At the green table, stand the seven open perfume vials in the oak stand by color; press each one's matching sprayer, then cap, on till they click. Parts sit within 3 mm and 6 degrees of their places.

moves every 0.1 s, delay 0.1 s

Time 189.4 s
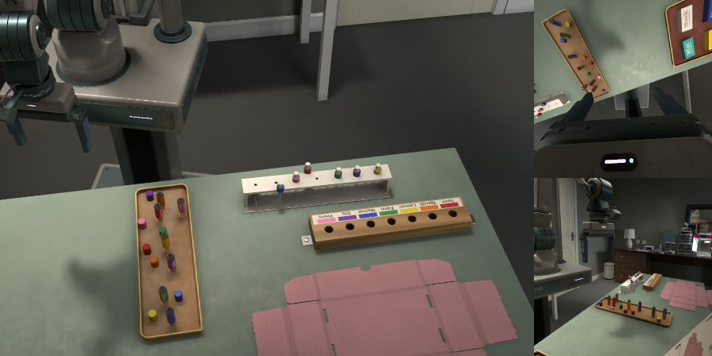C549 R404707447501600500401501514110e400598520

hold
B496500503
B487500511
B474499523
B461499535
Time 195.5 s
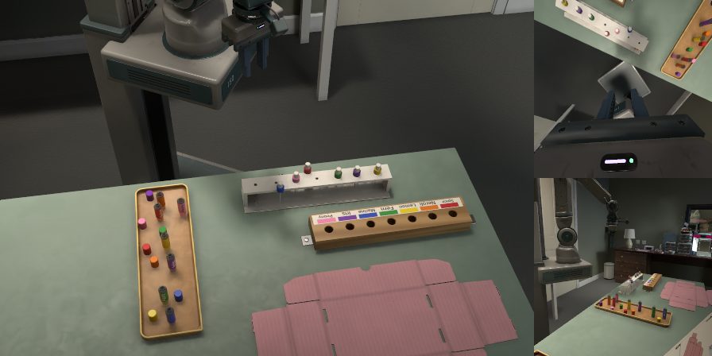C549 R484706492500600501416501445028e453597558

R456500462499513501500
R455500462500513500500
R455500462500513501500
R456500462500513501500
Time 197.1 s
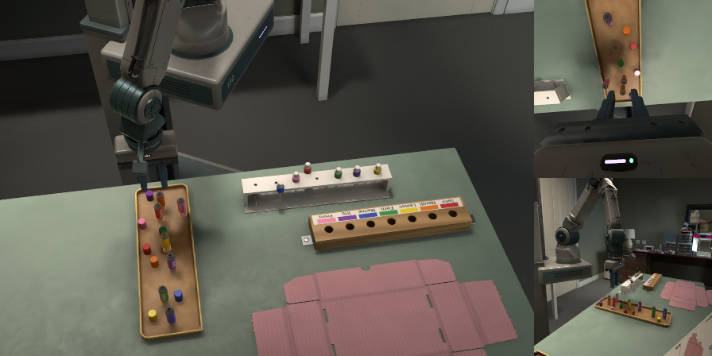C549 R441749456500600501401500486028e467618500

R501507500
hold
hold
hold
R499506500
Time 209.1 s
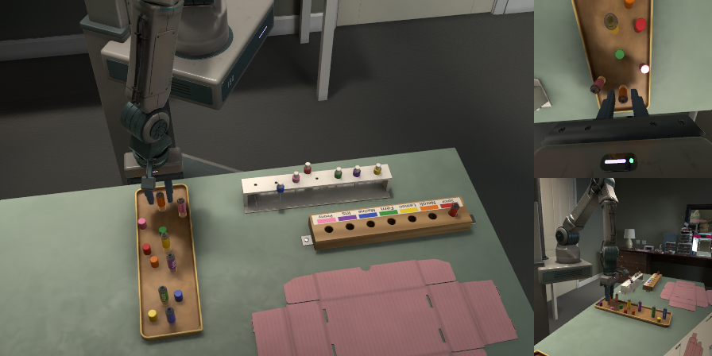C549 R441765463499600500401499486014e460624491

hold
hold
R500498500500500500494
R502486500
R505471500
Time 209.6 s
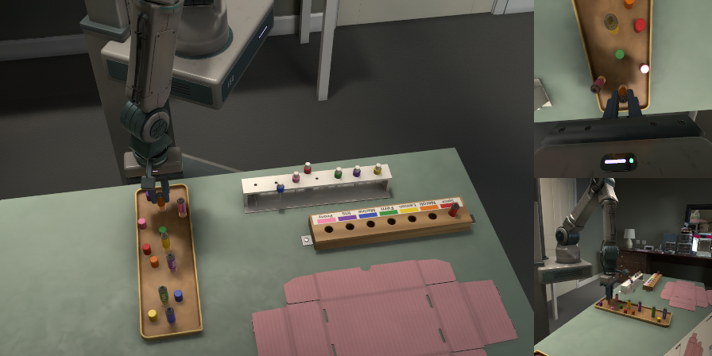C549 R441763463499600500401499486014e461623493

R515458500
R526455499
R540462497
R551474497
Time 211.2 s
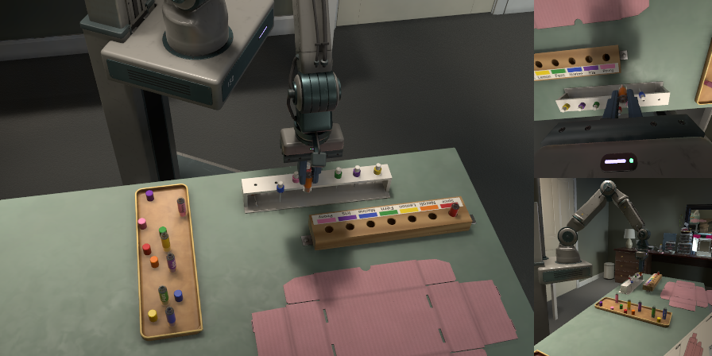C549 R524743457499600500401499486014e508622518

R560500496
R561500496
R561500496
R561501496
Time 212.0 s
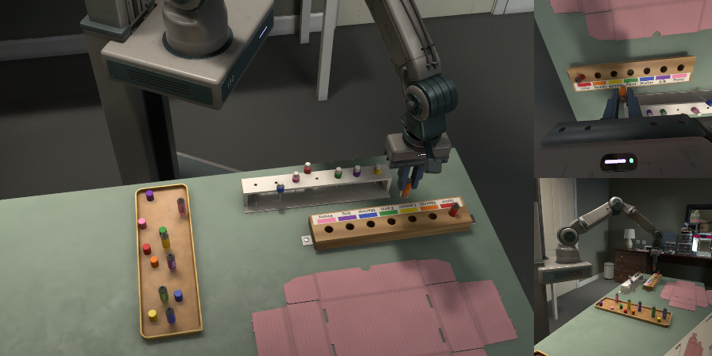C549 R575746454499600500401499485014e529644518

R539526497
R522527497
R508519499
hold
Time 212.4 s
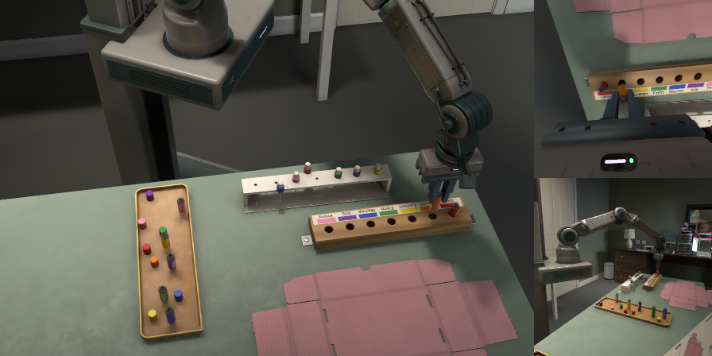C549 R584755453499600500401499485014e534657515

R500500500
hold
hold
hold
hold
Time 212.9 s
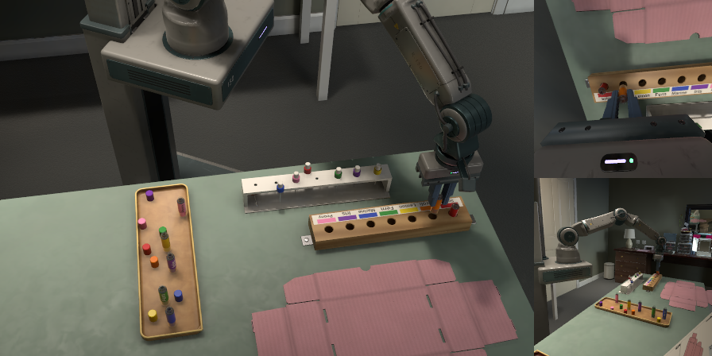C549 R584755453500600500401500485014e534657515

R500504499
R500508499e503506501
R499511499
R500511500
R499512500
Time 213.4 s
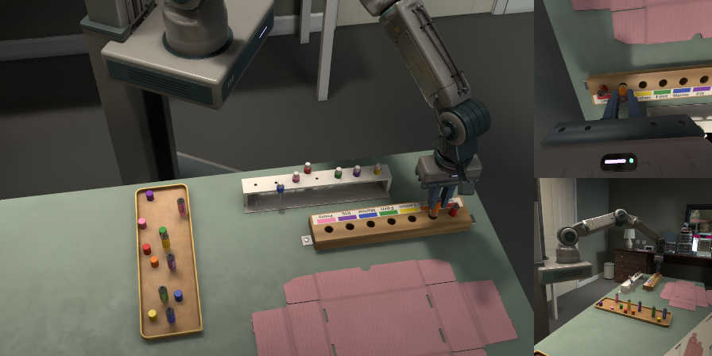C549 R584759453500600500401500485014e535659515

R500513500
R499514500
R500513500
R500508500
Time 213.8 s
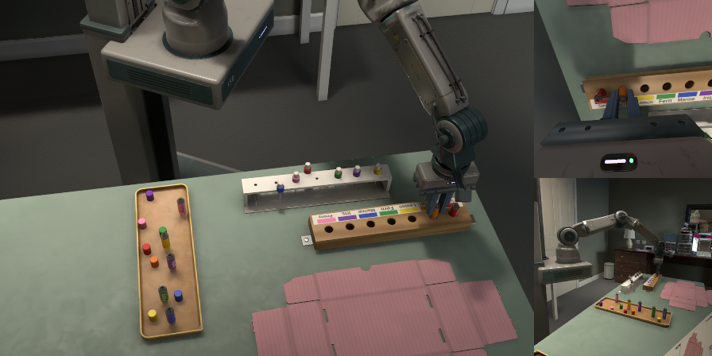C549 R583763453500600500401500485014e536662514

hold
hold
R500501500500500500514
hold
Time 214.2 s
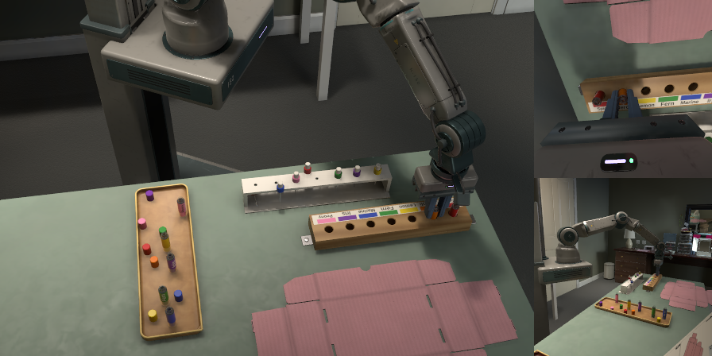C549 R583764453500600500401500485016e536662514

hold
hold
R500492500
R499480500
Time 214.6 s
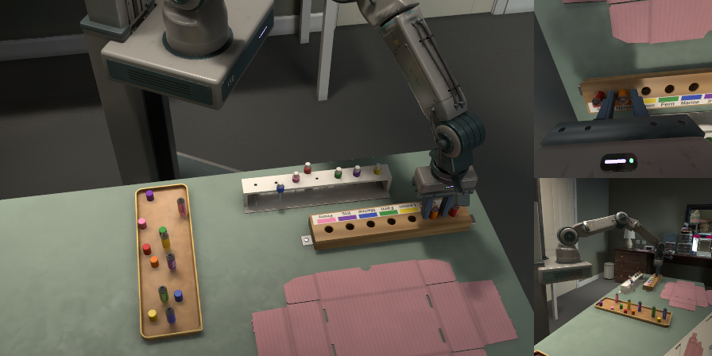C549 R583764453500600500401500485028e536662514

R492467499
R479460497
R464464495
R451476494
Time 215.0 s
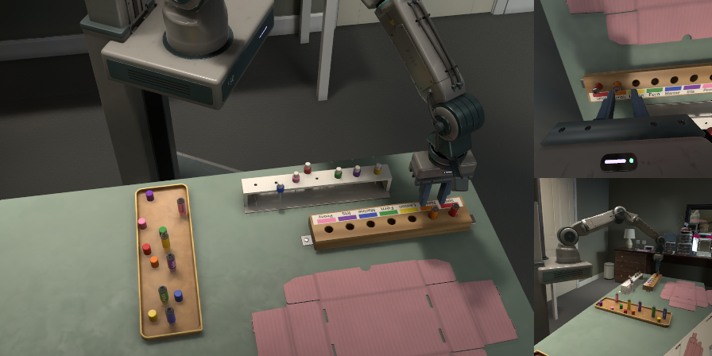C549 R576750452500600499401500485028e531650516

R445489494
R443496493
R442499493e480477496
R442500493
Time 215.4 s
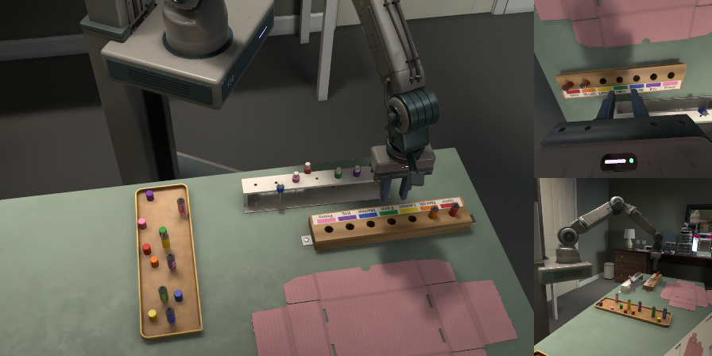C549 R554747449500600499401500485028e522638515

R442500494
R442500493
R442499493
R443499493
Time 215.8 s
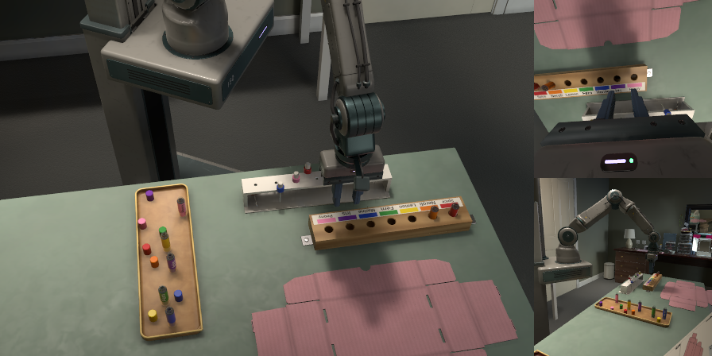C549 R530747446500600499401500485028e512630511

R443500493
R442500493
R442500493
R442500493
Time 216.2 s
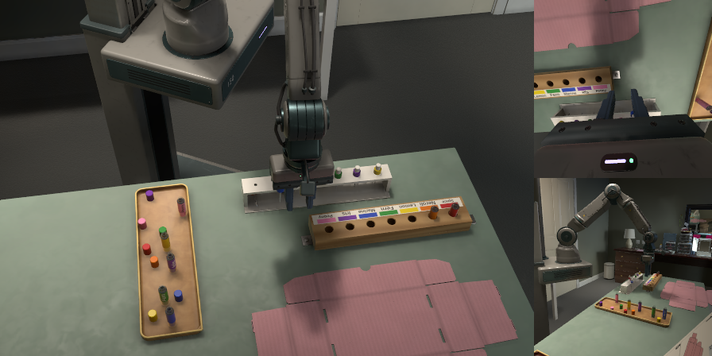C549 R504747443500600500401500485028e502626506

R443500493
R443500493
R443500493
R442499493
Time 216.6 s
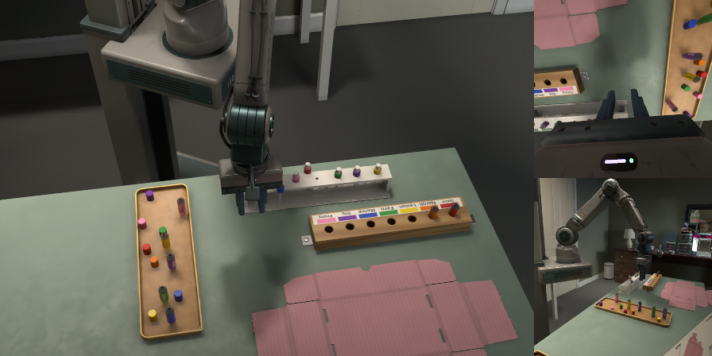C549 R481747441500600500401500485028e490623501

R442500493
R442501493e474502487
R443504493
R445509493
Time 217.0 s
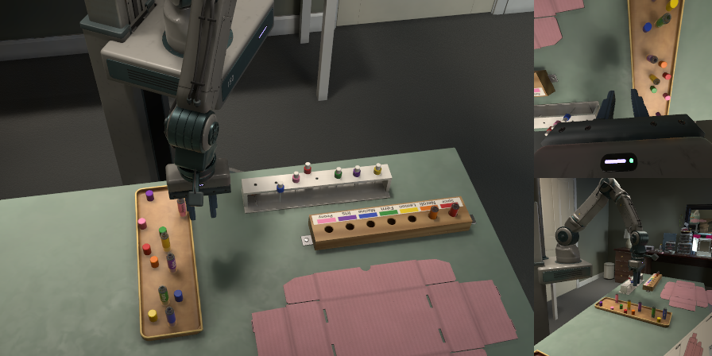C549 R461748438500600500401500485028e479624496

R454516494
R469522496
R484520498
R494511500
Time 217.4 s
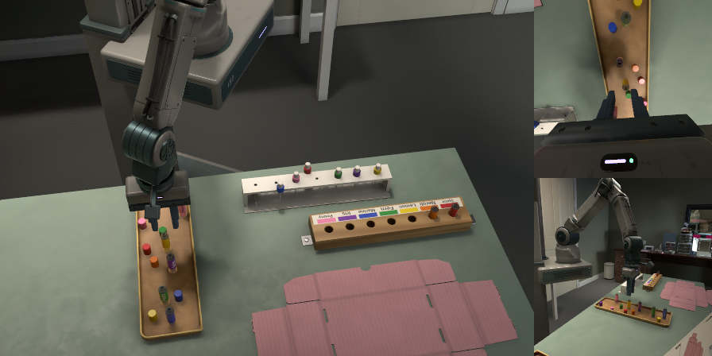C549 R447755437500600500401500486028e471629489

R499503500
hold
hold
hold
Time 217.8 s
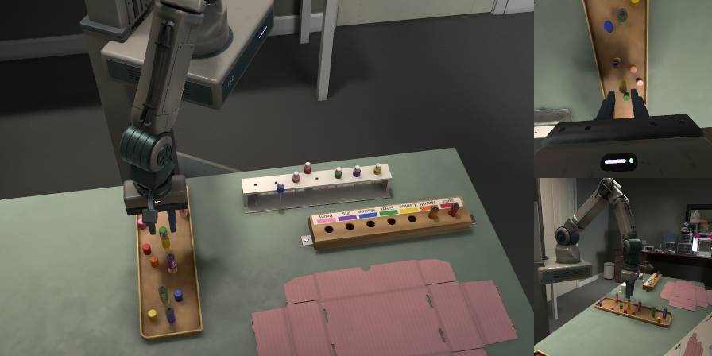C549 R446756437499600500401499485028e470629488

hold
R500514500
R500527500
R500528500
R500516499
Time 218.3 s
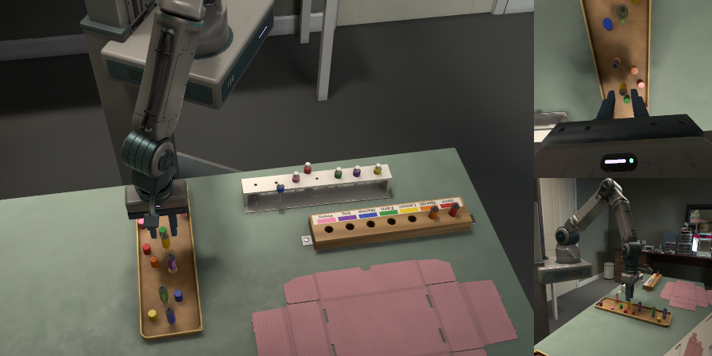C549 R446763437499600500401499486028e469634484

R501506500
hold
R500500500
R500499500500500500481
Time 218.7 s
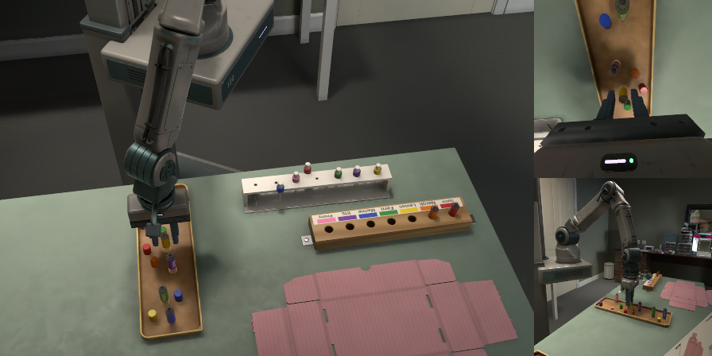C549 R446765437499600500401499485028e469635484

hold
R500500500
hold
R501498500
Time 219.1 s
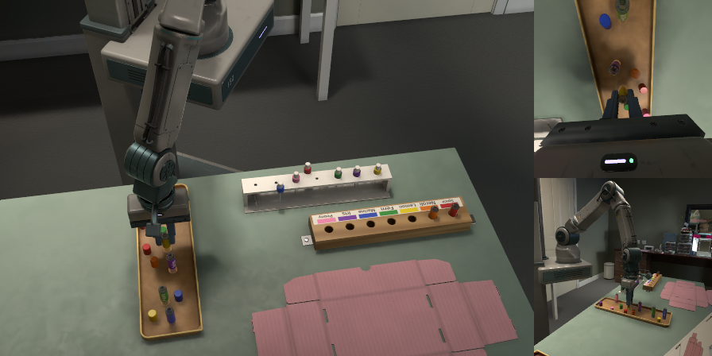C549 R446765437499600500401499485015e469635484

R505488501500500500494
R512476502
R528472504
R544477506
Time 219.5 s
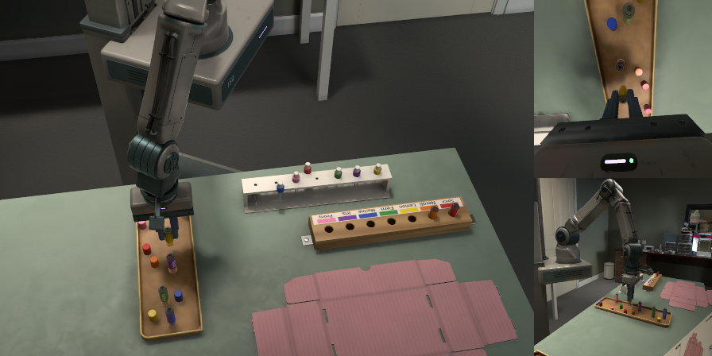C549 R451758437500600500401500485015e473630488

R555486506
R558493507
R559498508
R559500508
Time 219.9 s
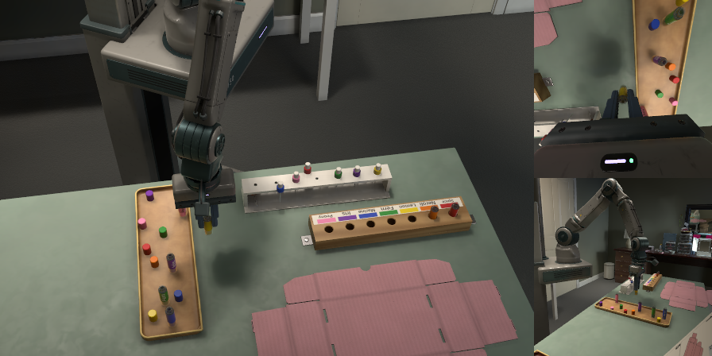C549 R474754440499600500401499486015e486627495

R559500507
R559500507e534505515
R559500507
R559500507
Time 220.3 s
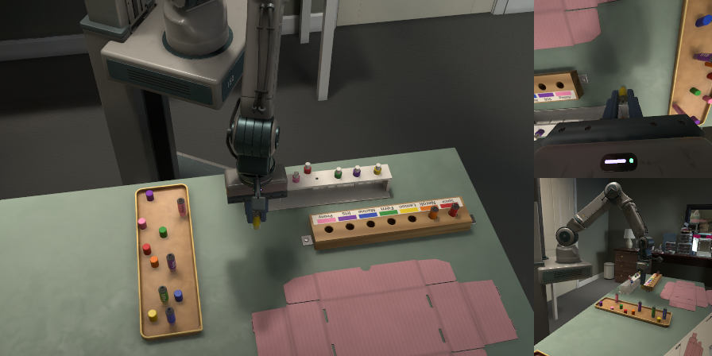C549 R498754443499600500401499485015e499629501

R558500507
R558500507
R559500507
R559500507
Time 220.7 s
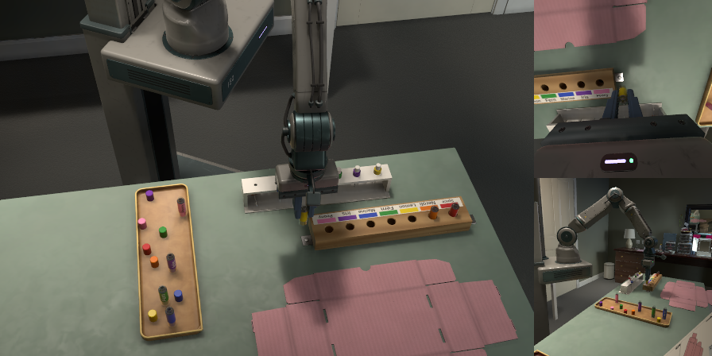C549 R521754445499600500401499485015e511632507

R559500507
R558500507
R558500507
R558500507
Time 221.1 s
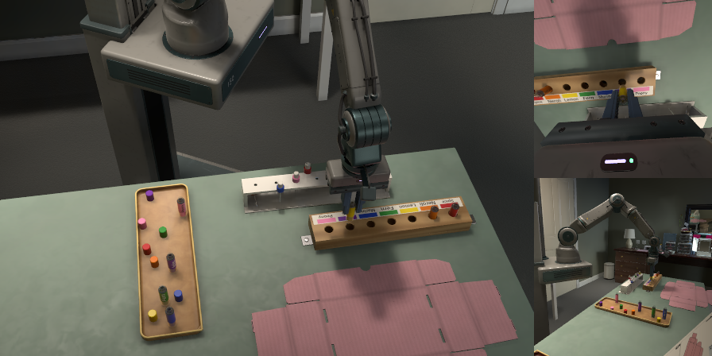C549 R545754448499600500401499485015e521639512

R559500507
R557501506
R548502505
R536502504
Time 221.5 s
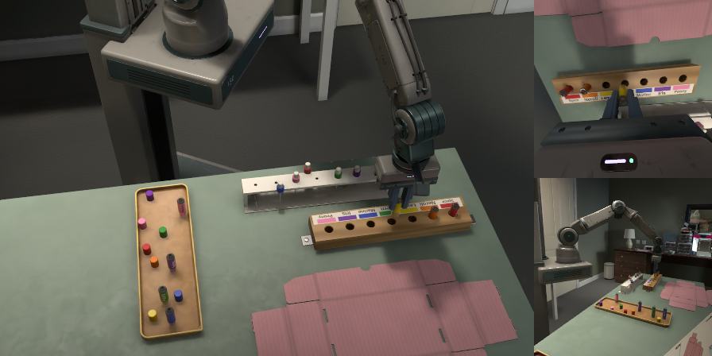C549 R568755451499600500401499485015e529648515

R520501503
hold
hold
hold
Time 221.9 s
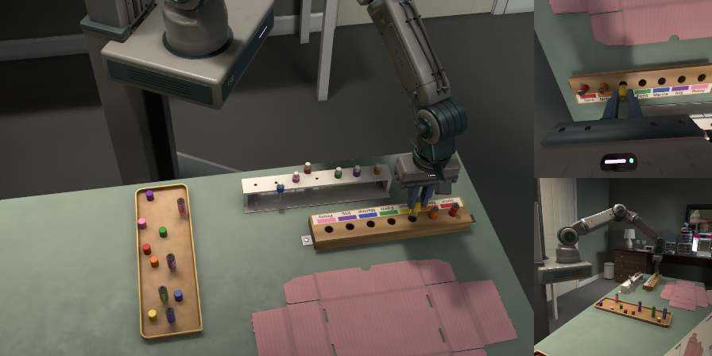C549 R573755452500600500401500485015e531651515

hold
R500504499
R500508498e504507500
R500511499
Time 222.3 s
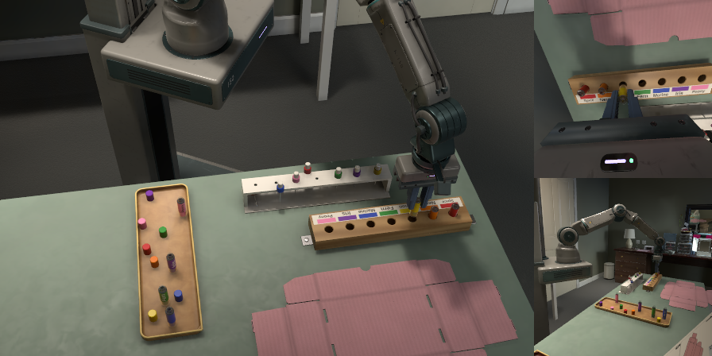C549 R573756451500600500401500485015e532652515

R500511500
R500512501
R500513500
R500514500
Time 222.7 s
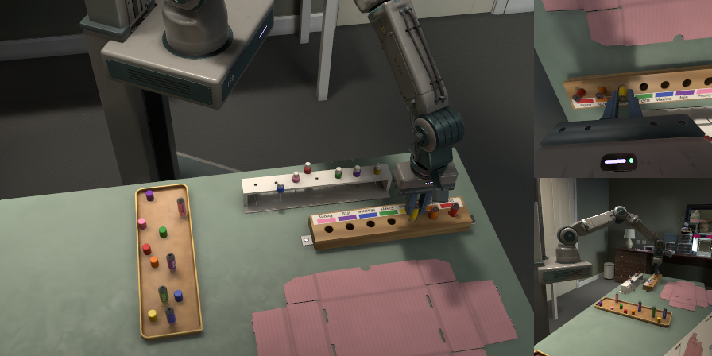C549 R573762451500600500401500485015e533655514

R499513500
R499508500
hold
hold
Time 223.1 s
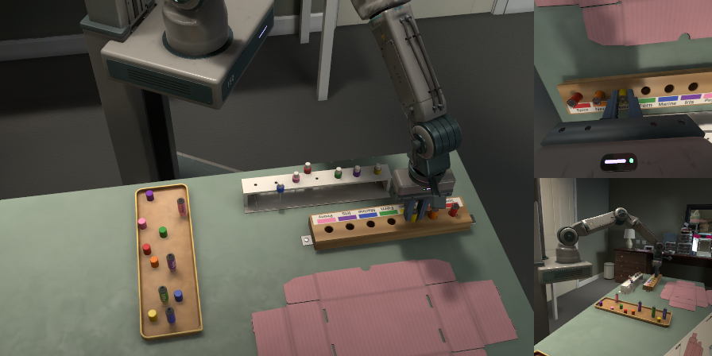C549 R572764451500600500401500485015e533656514

R500501500500500500513
hold
hold
hold
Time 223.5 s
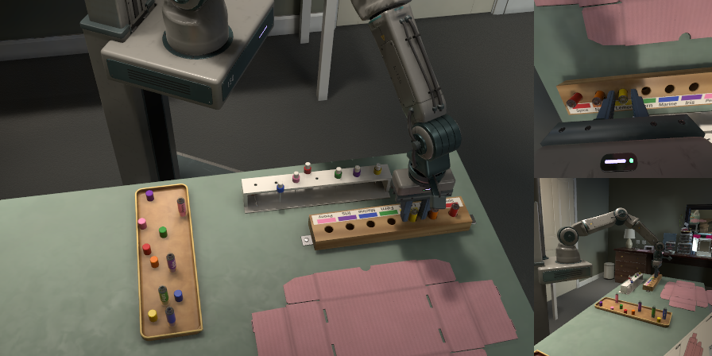C549 R572765451500600500401500485028e533657513

R500492499
R499479499
R490467496
R475463491
R460470485
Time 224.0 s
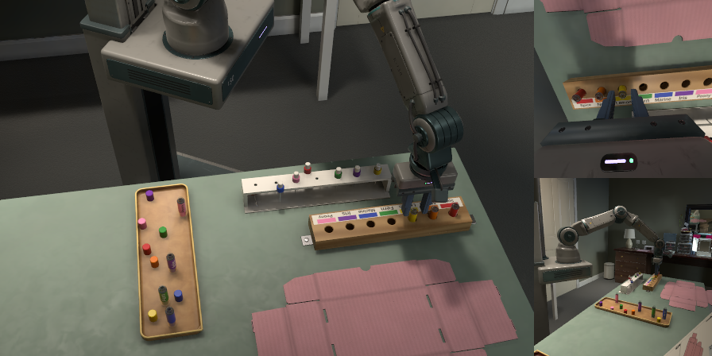C549 R570756450500600499401500485028e530649514

R450481482
R446492481
R445497480
R445500479
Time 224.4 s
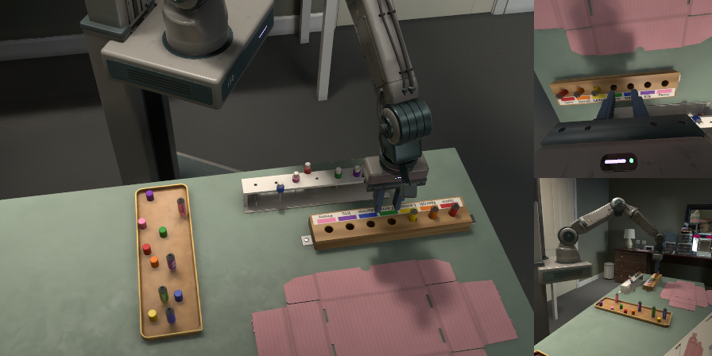C549 R550749443500600499401500485028e520640510

R444500480
R444500480
R444499480
R445500479e479497483
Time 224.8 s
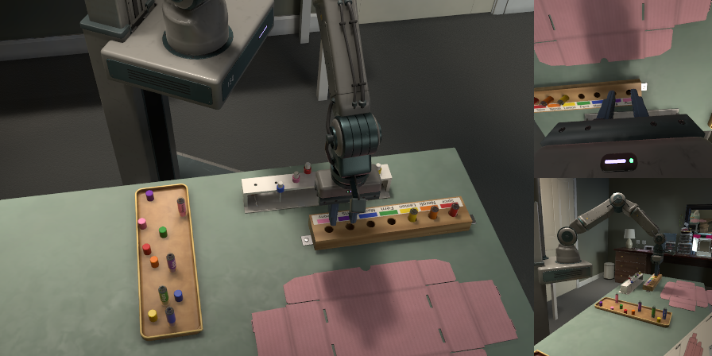C549 R528749435500600500401500485028e511636503

R444500479
R444500479
R444500479
R445500480
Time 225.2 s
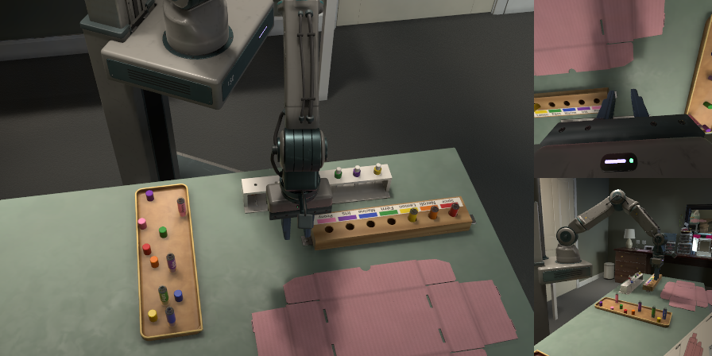C549 R505749427500600500401500485028e501636495

R445500480
R445500480
R444500479
R444500479
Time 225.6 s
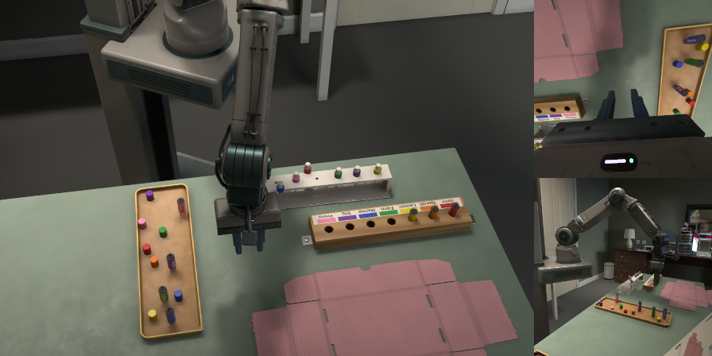C549 R480749417500600500401500485028e489637488

R444500479
R445502480
R446506480
R453512483
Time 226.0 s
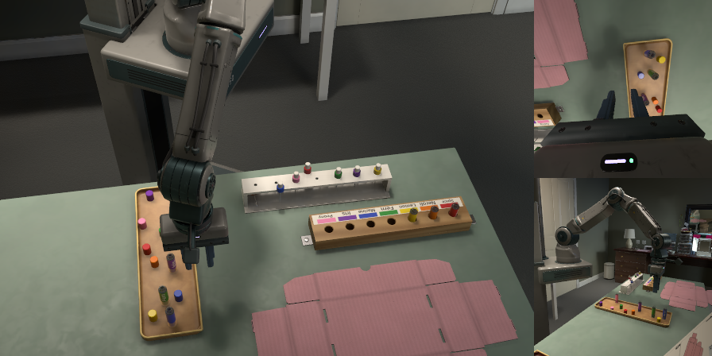C549 R461749410500600500401500485028e477642480

R466519488
R482518494
R494510497
hold
